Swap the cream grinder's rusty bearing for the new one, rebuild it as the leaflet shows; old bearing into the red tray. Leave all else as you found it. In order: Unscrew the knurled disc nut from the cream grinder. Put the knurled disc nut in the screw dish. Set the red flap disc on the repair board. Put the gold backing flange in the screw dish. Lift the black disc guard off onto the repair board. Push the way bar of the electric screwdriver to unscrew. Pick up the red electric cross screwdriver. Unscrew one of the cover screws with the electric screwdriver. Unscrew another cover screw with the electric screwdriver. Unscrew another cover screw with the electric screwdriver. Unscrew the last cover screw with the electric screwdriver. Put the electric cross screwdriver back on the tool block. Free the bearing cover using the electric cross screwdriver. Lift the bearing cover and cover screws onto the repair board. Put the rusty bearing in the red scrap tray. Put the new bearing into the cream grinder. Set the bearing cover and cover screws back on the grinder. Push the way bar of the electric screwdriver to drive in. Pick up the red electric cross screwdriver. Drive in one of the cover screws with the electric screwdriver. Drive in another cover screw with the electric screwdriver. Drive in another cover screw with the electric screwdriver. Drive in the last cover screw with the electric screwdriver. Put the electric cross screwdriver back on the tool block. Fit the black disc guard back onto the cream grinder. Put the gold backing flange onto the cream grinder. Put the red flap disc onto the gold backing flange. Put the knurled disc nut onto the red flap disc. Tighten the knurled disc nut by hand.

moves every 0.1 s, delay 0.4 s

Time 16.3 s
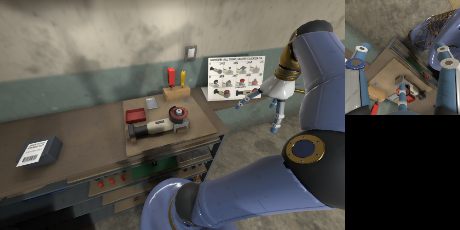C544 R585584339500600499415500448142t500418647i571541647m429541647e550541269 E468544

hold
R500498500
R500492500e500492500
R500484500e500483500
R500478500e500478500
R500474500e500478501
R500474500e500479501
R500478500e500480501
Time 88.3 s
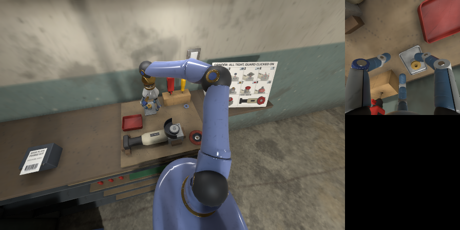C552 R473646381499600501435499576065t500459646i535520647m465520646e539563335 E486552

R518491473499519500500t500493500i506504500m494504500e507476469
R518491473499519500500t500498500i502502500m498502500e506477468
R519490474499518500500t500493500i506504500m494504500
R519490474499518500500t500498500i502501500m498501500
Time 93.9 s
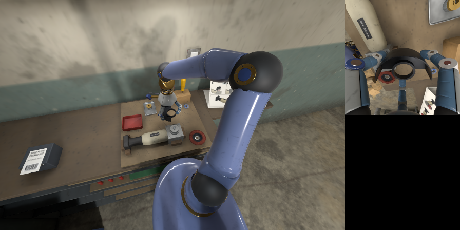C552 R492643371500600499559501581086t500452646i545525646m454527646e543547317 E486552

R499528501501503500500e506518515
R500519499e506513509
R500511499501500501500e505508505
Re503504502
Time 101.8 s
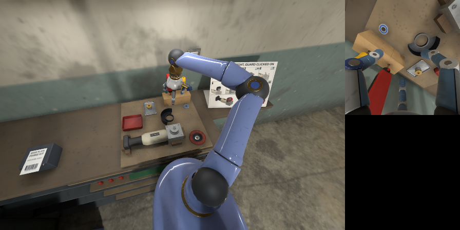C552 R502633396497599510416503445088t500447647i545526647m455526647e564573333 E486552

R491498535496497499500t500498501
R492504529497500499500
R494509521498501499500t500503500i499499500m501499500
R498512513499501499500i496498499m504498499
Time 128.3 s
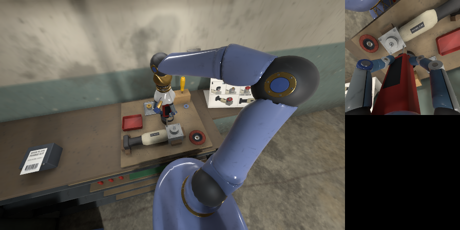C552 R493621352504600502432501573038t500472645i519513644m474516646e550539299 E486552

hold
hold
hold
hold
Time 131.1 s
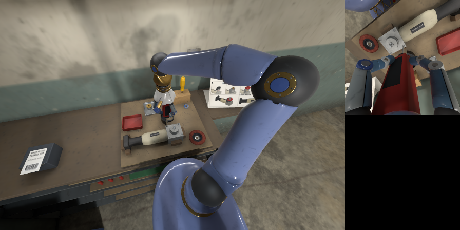C552 R493621352504600502432501573038t500472645i519513644m474516646e550539299 E486552

hold
hold
hold
hold
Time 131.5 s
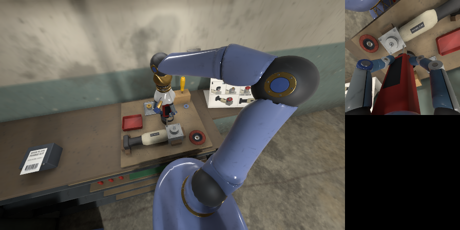C552 R493621352504600502432501573038t500472645i519513644m474516646e550539299 E486552

hold
hold
hold
hold
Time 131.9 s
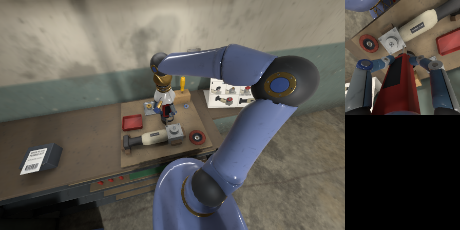C552 R493621352504600502432501573038t500472645i519513644m474516646e550539299 E486552

hold
hold
hold
hold
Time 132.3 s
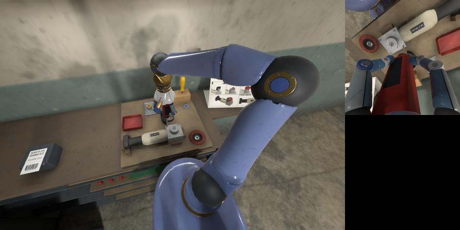C552 R493621352504600502432501573038t500472645i519513644m474516646e550539299 E486552

hold
hold
hold
R500505501
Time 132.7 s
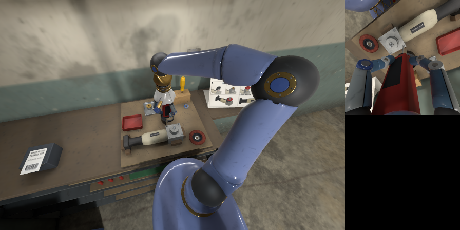C552 R493621352504600502432501573038t500472645i519513644m474516646e550539299 E486552

R500503501
R500500500
R500498500
R500497502
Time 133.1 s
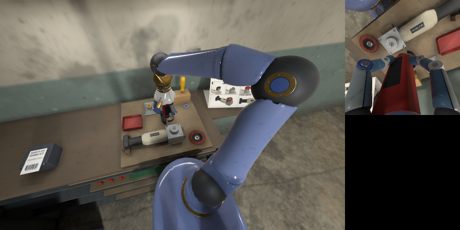C552 R493621352504600502432501573038t500472645i519513644m474516646e550539299 E486552

R500496504
R500495506
R500494509m539476472
R501489515
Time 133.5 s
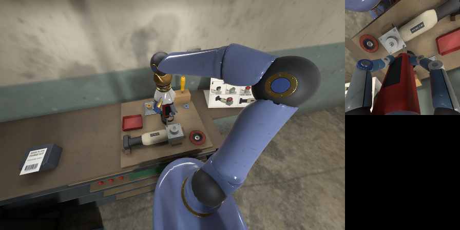C552 R493621352504600502432501573039t500472645i520513644m475516646e550539298 E486552

R502484522500502500500
R503486530500514500500
R505490537500526500500
R506495539500534501500
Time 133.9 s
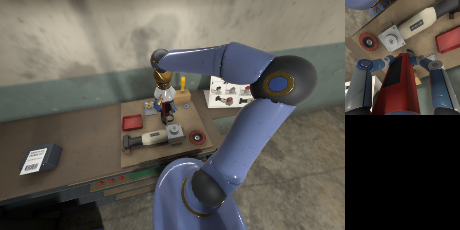C552 R493618356503600502432501573039t500472645i520513644m474516646e550540301 E486552

R507498539500538501500
R507499539501540500500
R507499540501541500500
R507499540501540500500
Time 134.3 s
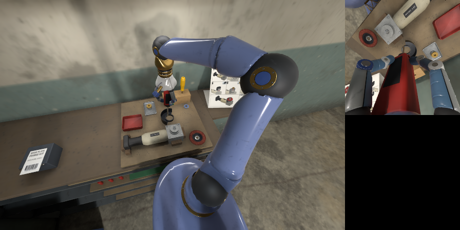C552 R496614371503600499459502591039t500472645i520513644m475516646e546543309 E486552

R506499539500540500500e491523530
R504500539500539499500e493530534
R503501540500537499500e488531533
R501503540501528500500e481531531
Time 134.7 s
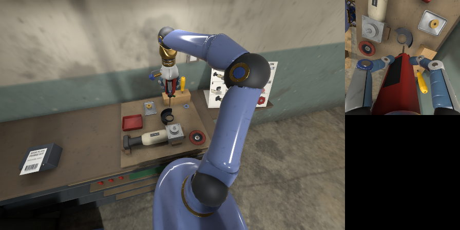C552 R499613388502600498518502598039t500472645i520513644m475516646e542549321 E486552

R498504539502517500500e474535530
R497504533502511500500e472532524
R496504524502507500500
R498502512501504499500
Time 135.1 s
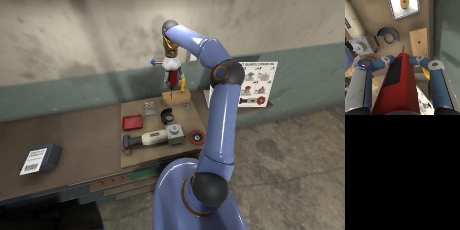C552 R500614402502600495562503579039t500472645i520513644m475516646e536563335 E486552

R500500504501501499500
hold
hold
R500498500
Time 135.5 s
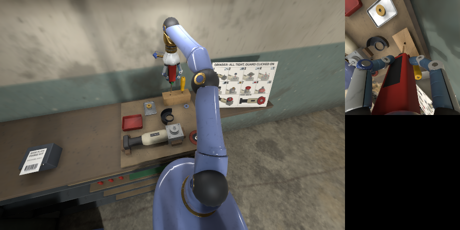C552 R499616415501600497573502569039t500472645i520513644m475516646e525574343 E486552

hold
hold
R500499499
R499501499499500500500
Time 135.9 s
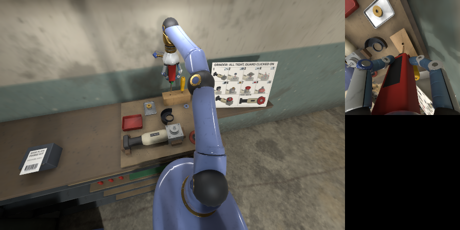C552 R499616415501600497573501568039t500472645i520513644m475516646e525574343 E486552

R498503499
R498504500499499499500
R498504499
R498505499
R500504499
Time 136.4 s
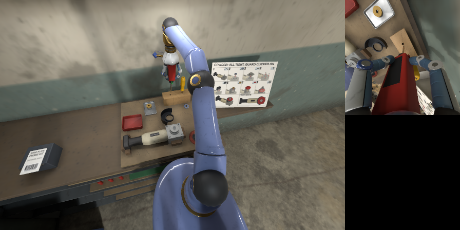C552 R499617415502600496573501568039t500472645i520513644m475516646e525575343 E486552

R500504499
R500504500
R500504500
R500505500
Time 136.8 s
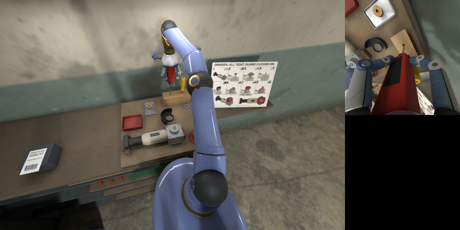C552 R498619415502600496572501569039t500472645i520513644m475516646e525575344 E486552

R500505499i465480474m539475471
R500504499
R501503500
R501504500
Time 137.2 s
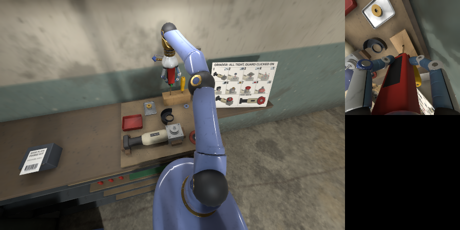C552 R498621415502600496572501569039t500472645i520513644m475516646e526575344 E486552

R500505500
R500505499
R500504499
R500504499
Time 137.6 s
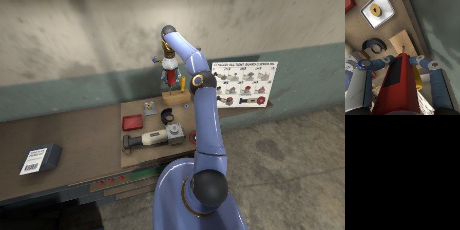C552 R498624415502600496572501569039t500472645i519513644m474516646e528575344 E486552

R500504500
R500504500
R501504500
R501505499
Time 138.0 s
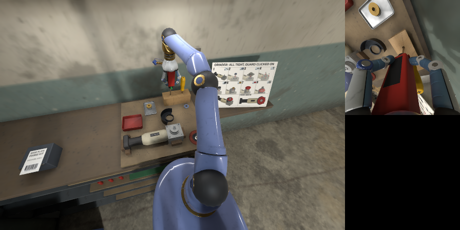C552 R498626415502600496572501569039t500472645i519513644m474516646e529575344 E486552

R500505499
R500504500
R500504500
R501504500e504505503
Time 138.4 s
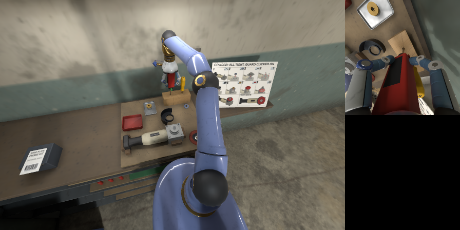C552 R498629415502600496572501569039t500472645i519513644m474516646e530576344 E486552

R501504499
R500505499
R500504499
R500505500
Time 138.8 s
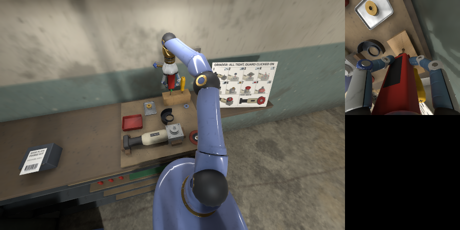C552 R498631415502600496572501569039t500472645i519513644m474516646e531577345 E486552

R501506500
R501506499
R501504499
hold
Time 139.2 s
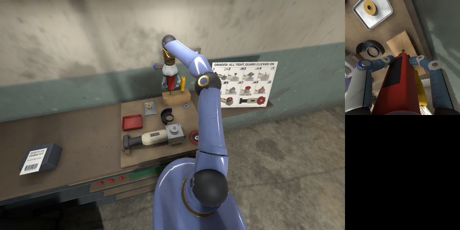C552 R498634415502600496572501569039t500472645i519513644m474516646e532578345 E486552

hold
R500499500
hold
R501499499
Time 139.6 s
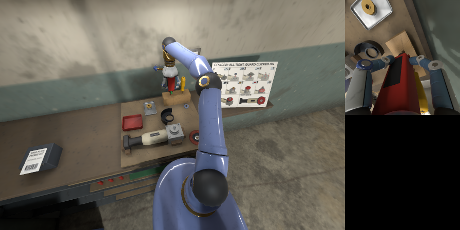C552 R498636415502600496572501569039t500472645i520513644m475516646e533578345 E486552

hold
hold
hold
Rt500518493i479488489m524484488
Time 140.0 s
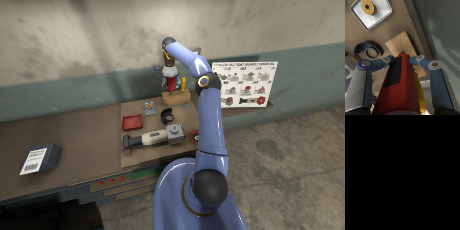C552 R498636415502600496572501569039t500472645i520513644m475516646e533578345 E486552

Rt500502500i498499500m503498500
Rt500499500i500501500m499500500
Rt500499500i500501500m499500500
Rt500499499i500501499m499500499
Rt500499499i501501499m498501499
Rt500492500i510505500m493503499
